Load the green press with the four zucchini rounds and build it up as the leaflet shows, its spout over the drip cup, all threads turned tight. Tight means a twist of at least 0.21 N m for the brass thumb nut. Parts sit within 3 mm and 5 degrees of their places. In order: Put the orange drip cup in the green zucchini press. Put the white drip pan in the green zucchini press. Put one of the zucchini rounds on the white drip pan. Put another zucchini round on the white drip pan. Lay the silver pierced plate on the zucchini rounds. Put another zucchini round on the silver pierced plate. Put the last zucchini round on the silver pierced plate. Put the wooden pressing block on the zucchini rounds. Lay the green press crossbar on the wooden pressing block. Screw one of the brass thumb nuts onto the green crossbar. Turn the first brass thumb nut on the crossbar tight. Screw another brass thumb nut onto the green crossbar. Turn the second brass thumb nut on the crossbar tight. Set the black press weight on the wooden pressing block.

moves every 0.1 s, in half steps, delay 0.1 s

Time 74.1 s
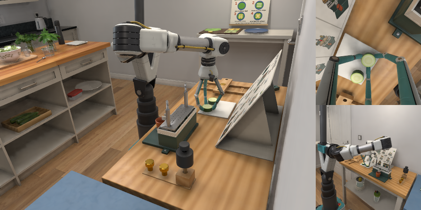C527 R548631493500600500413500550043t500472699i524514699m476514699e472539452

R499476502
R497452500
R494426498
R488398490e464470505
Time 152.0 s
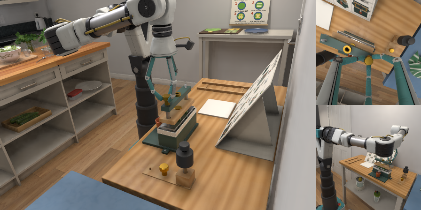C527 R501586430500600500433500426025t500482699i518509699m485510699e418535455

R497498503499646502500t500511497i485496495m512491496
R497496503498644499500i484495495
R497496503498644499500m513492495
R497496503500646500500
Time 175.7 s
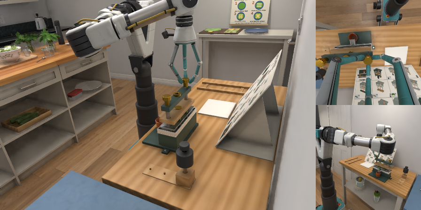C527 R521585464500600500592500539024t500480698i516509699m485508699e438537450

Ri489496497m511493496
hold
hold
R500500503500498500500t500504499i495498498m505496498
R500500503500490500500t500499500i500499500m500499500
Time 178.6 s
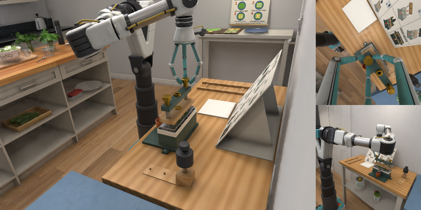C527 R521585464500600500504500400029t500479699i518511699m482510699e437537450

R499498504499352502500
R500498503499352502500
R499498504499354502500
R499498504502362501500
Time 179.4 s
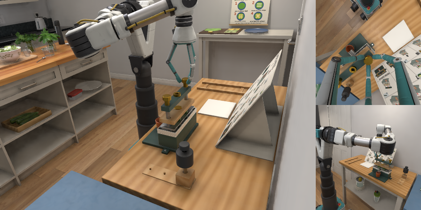C527 R521585464500600500599500484029t500479699i518511699m483510699e437537451

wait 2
Rt500503501i496497500m499501501
R500498503500502500500
Rt500503500i496498500
R500498503500504500500i497498499m504498499
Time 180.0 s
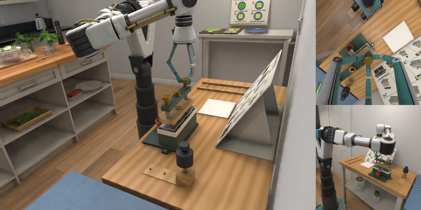C527 R521585464500600499599500484028t500480700i517510700m482511700e437537451

R500498503500510500500t500506498i492495497m510494497
R500498503500522500500t500507497i490494496m511494496
R500498503500558500500m508495497
R499498504500596500500t500507498
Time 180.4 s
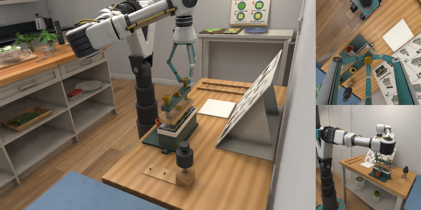C527 R521585464500600500597500477025t500481699i516508699m484510699e437537450

R499496504500628500500i490496497e492494501
R499496504500640500500
R499496504498644499500
R499498504498644499500
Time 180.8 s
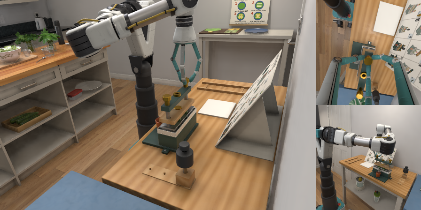C527 R521585464500600500561500421025t500481699i516509699m484510699e437536450

R499498504498646499500
R500498503500646500500
R500498503500646500500
R500496503500646500500
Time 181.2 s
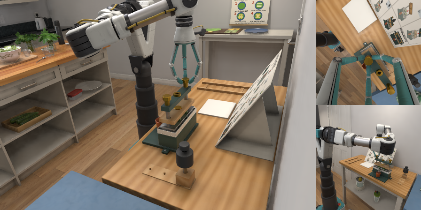C527 R521585464500600500483499401025t500481699i516509699m484510699e437537450

R499496504500646500500i490494496m508493497e489494501
R499496504500644500500
R499498504498644499500
R499498504498644499500
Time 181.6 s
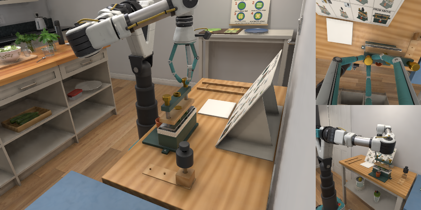C527 R521585464500600500422500437025t500481699i516509699m484510699e437536450

R499498504498646499500
R499496504500646500500i490495497m507493498
R500496503500646500500
R502496504500646500500
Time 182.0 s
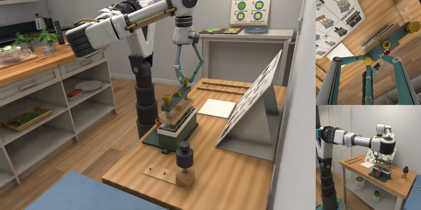C527 R521585464500600500403500523025t500481699i516509699m484510699e437537451

R502498504500646500500
R500498506500646500500e492496501
R500498503500644500500t500507498i488494496m508493497
R500498503498644499500t500509497i486494495m509492496
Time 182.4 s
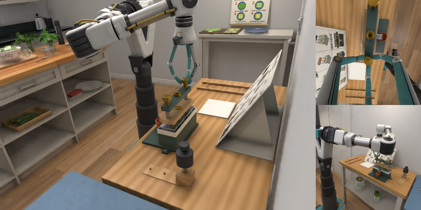C527 R521586464500600500442500582025t500481699i516509699m484510699e437537451

R500498503498644499500t500510497i485493495m510491496
R500498503500646500500
R500498503500646500500
R500498503500646500500
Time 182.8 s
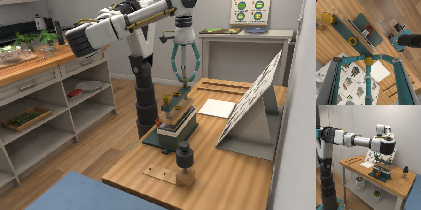C527 R521586464500600500530500595024t500481699i516509699m484510699e437537451

R500498503500646500500
R500496503500638500500e492494501
R500496503500600500500t500508498i487494496m508493497
Rt500506499i490495497m506494498
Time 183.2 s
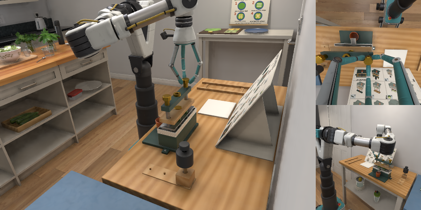C527 R521586464500600500589500545024t500481699i516509699m484509699e437537451

Rt500507498i489495496m507494497
R500498503500506500500t500507498i490495497m506495498
hold
hold
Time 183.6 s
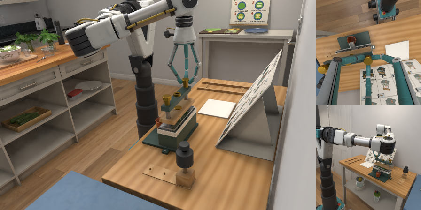C527 R521586464500600500595500531025t500481699i516509699m484509699e437536451

hold
R500498503500498500500t500503499i495498498m503497499
R500498503500490500500t500501500i499500500m500500501
R499498504500452500500t500499500i501501500m499501500
R499498504500408500500t500498500i501501500m499501500
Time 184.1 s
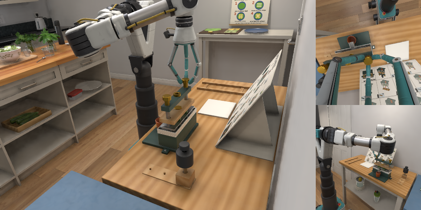C527 R521586464500600500594500533027t500480699i517509699m483510700e437536450

R499498504500374500500t500498500i502501500m498501500
R500496503500358500500t500498500m498501500
R500496503500354500500t500499500i502501500
R500496503500354500500i502501500
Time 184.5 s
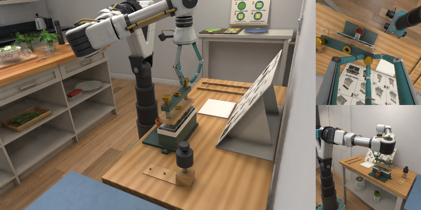C527 R521586464500600500553500585031t500477699i519511699m481511700e437537450

R497498503500354500500m499501500
R499498504498354499500e493494502
R499498504498352499500t500499500
R500496503498352499500
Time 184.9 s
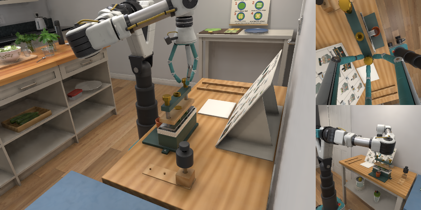C527 R521586464500600500473500596034t500477699i520511699m480512700e437537450

R499498504500352500500
R500498503500354500500
R499498504500354500500
R499496504500354500500
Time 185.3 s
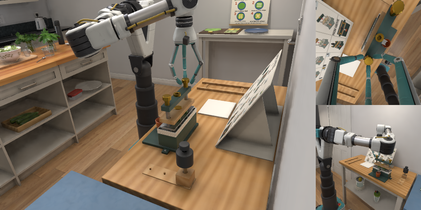C527 R521586464500600500411500545034t500476699i520511699m479512700e437537451

R499496504499354502500
R500498503499352502500e497496500
R500498503500352500500
R500498503500352500500
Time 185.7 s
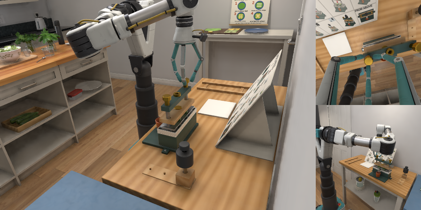C527 R521586464499600500403499475035t500476699i520511699m479512700e438537450

R497496503500354500500
R497498503500354500500
R499498504500354500500
R499498504500354500500
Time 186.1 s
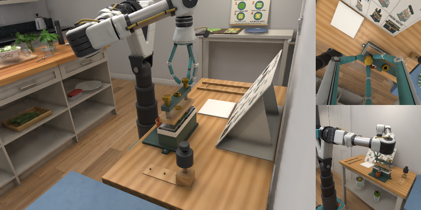C527 R521586464500600499463499407035t500476699i520511699m479512700e437537450

R500496503500354500500
R500496503500352500500e492496501
R500496503500352503500
R499498504499352502500
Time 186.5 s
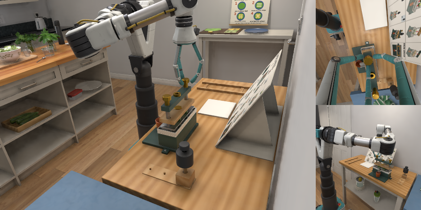C527 R521586464500600500543499410035t500476699i520511699m479512700e437537451

R499498504499354502500
R499498504500362500500
R499498504500400500500
R500498503500444500500
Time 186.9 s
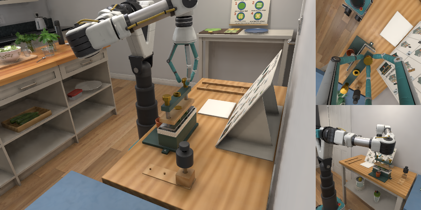C527 R521586464500600499592499461035t500476699i520511699m479512700e437537450

hold
hold
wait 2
Rt500504500i496498500m505497500
R499496504500502500500
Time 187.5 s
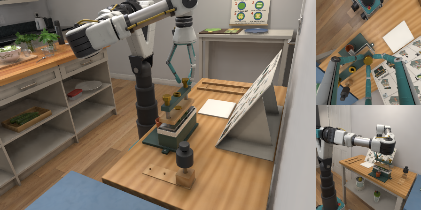C527 R521586464500600499599500484035t500476699i520511699m479512700e437537450

Rt500504500i496498500m505497500
R499496504500504500500t500499500i496498500m501499500
R499498504500510500500t500499500i495497500
R499498504500522500500t500504499i496498499m506497498
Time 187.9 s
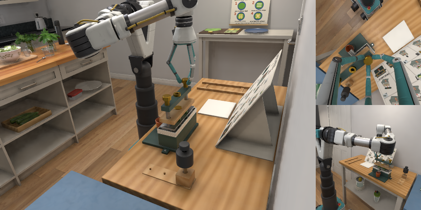C527 R521586464500600499599500483027t500479700i517510700m483510700e437537450

R497498503500558500500t500509498i491495496m511493496
R499498502500596500500t500507498i493496496m510494496e489494501
R499498502500628500500t500506498i491496496m510492496
R500496503500640500500t500506498i489495496m510492496
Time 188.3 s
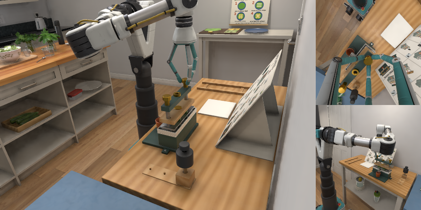C527 R521586464500600500591500458025t500481699i516508699m484511700e437537451

R499496504500644500500t500507498i489496497
R499496504500644500500
R499496504498646499500
R499496504498646499500
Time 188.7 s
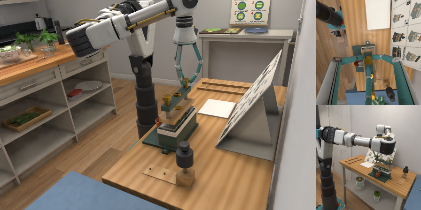C527 R521586464500600500534500406025t500481699i516508699m485510699e437537451

R499496504498646499500
R499496504500646500500i489496497m509491497
R499496504500644500500e492494501
R500496506500644500500i488497497
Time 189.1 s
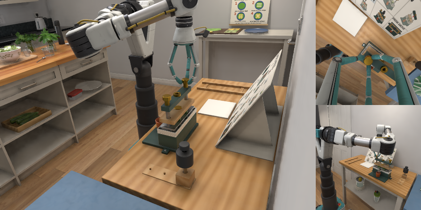C527 R521586464500600499463499407025t500481699i516508699m485510699e437537451

R500496506498644499500
R500498506498646499500
R499498504498646499500t500507498i487495496m512490495
R499498504500646500500t500508498i486494495m513489495
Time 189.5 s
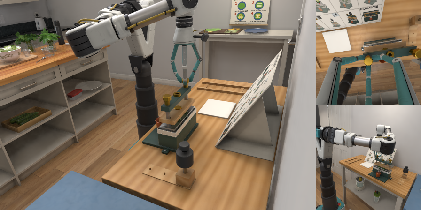C527 R521586464500600500407500463025t500481699i516509699m484510700e437536450

R500496506500646500500t500509497i485493494m515489494
R502496504500646500500
R502496504500644500500t500508498i486495496m513490495
R502496504498644499500t500509497i485495495m514489494e492496501
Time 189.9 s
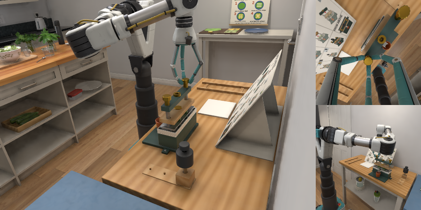C527 R521586464500600500415500552024t500481699i516509699m485510700e437537451

R502496504498644499500i485494495
R500496503498646499500i484494495
R500496503500646500500
R500496503500646500500
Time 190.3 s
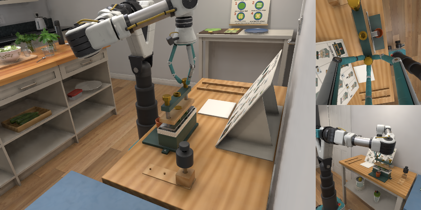C527 R521586464500600500479500598024t500481698i516509699m485510699e437537450

R500496503500646500500
R500496503498646499500t500508498i486496496m512490496e493494502
R500496503498646499500t500509498i485495495m513490495
R500496503498638499500t500508498i486496496m512491496
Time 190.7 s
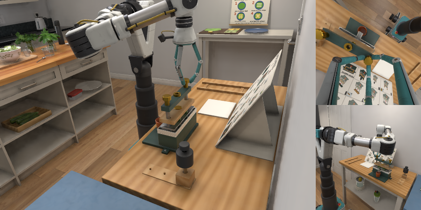C527 R521586464500600500558500582024t500481698i516509699m485510699e437537451

R500498503500600500500t500509498i485495495m513490495
Rt501508498i486496496m512491496
R500496503500520500500t501506498i489497496m510492496
Ri489497497
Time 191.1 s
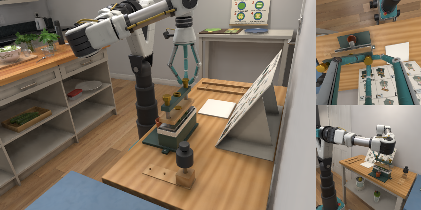C527 R521586464500600500595500532024t500481699i516509699m484510700e437537451

hold
Ri489498497
Rt500504499i494499498m505496498
R499498502500498500500t500500501i500499500m500500501
R499498502500474500500t500499500i501500500m499500500
R500498503500430500500t500498500i501501500m499501500
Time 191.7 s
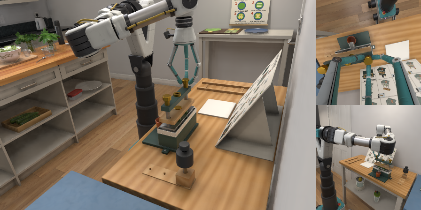C527 R521586464500600500595500531026t500480699i516509699m484510700e437537451

R499498504500388500500t500498499i501501499m498501499
R499498504500364500500t500498500i501501500
R499496504500356500500i501500500
R499496504499354502500t500501500i502501500m498501500
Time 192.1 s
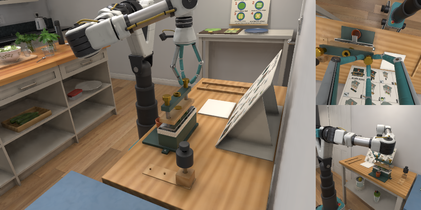C527 R521586464500600500569500572030t500477699i518511699m482511699e437537451

R500496503499352502500t500500501m498501500e493494499
R500498503499352502500
R500498503500352500500t500499500m499500500
R499496504500354500500
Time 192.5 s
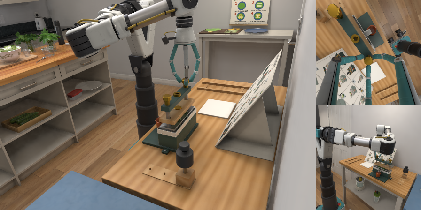C527 R521586464500600500493500600034t500477700i520512699m480512699e437536450

R499498504500354500500
R499498504500354500500
R500498503500352500500
R500498503500352500500
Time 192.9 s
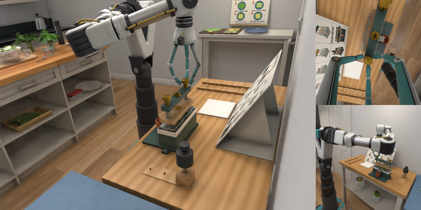C527 R521586464500600500422500563034t500477699i520512699m480512699e437537450

R499496502500352500500
R499498504500354500500e489494501
R499496504500354500500
R499496504500354500500
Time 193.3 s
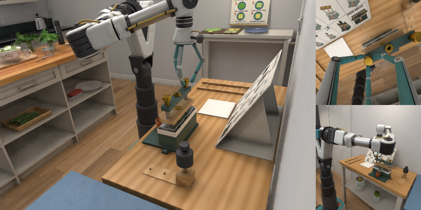C527 R521586464500600500401500484034t500477699i520512699m480512699e437537450

R499496504500354500500
R500498503500352500500
R500498503500352500500
R500498503500352500500
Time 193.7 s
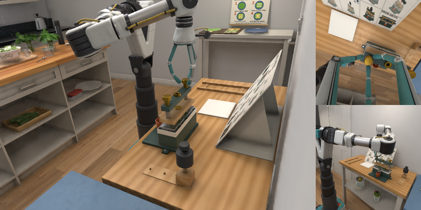C527 R521586464500600500436500423034t500477699i520512699m480512699e437537450

R499498504500354500500
R499498504500354500500
R497498503500354500500e493494502
R499496502500354500500
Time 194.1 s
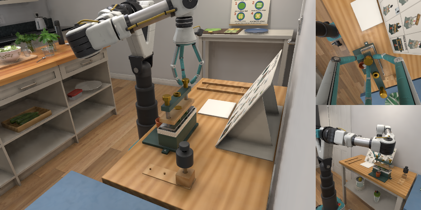C527 R521586464500600500524500403034t500477699i520512699m480512699e437537450

R500496503500352500500
R499498504500352500500
R499498504499378502500
R499498504499422502500
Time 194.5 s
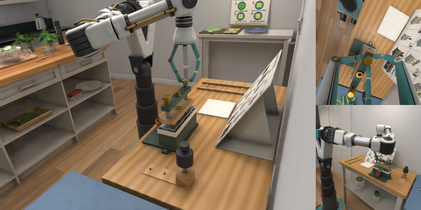C527 R521586464500600500588500452034t500477699i520512699m480512699e437537451

hold
hold
hold
hold
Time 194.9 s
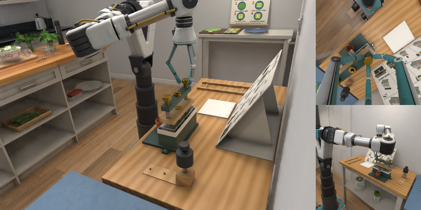C527 R521586464500600499599500485034t500477699i520512699m480512699e437537451

Rt500502500i498499500m502499500
R500496503500502500500t500504500i496498500m504497500
R500496503500504500500
Rt500504500i496498500m504497500
R500498503500510500500t500499500i496498500m501500500
R499498504500520500500t500502499i498499499m503498499
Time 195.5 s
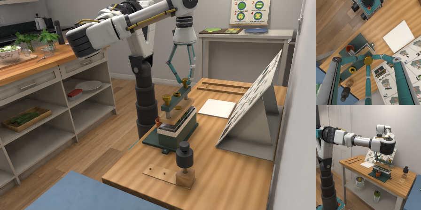C527 R521586464500600500599500483027t500480699i517510699m483510700e437537450

R499498504498558499500t500506498i493496497m508495497
R497498503498596499500t500510497i489494495m513492495
R499498504498628499500m512492496
R500496503500640500500i488495497e494494500
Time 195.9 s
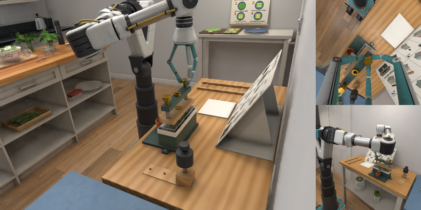C527 R521586464500600499591500459025t500481699i516509699m484510699e437537450

R500496503500644500500m511491496
R500496503500646500500
R499498504498646499500t500509498i488494496
R499498504498646499500i487494495m512491495
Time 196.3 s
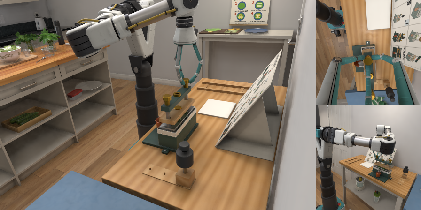C527 R521586464499600500543500410024t500481699i516509699m484510699e438536450

R499498504498646499500t500510497m513490495
R499498504498646499500
R499498504500644500500
R499496504500644500500
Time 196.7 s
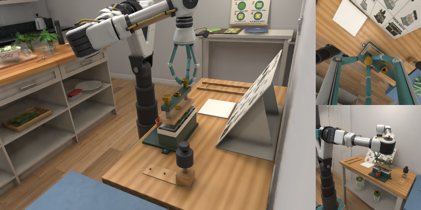C527 R521586464500600499463499407024t500481699i516509699m484510699e437537450

R499496504500644500500e492494501
R499496504498646499500
R499496504498646499500
R499498504498646499500
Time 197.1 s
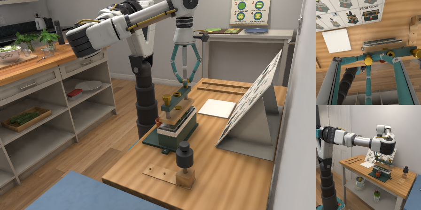C527 R521586464499600500404499473024t500482698i516509699m484510699e437537450

R499498504500646500500
R499498504500646500500
R502496504500646500500t500509498i486494495m512489495
R502496504498644499500
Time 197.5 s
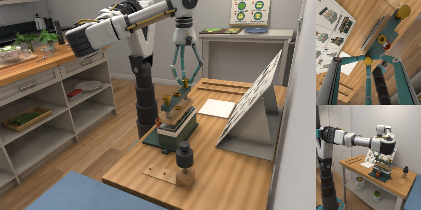C527 R521586464500600500415500552024t500481699i516509699m484510699e437537451

R502498504498644499500
R502498504498644499500e489494501
R500498503500646500500
R500498503500646500500
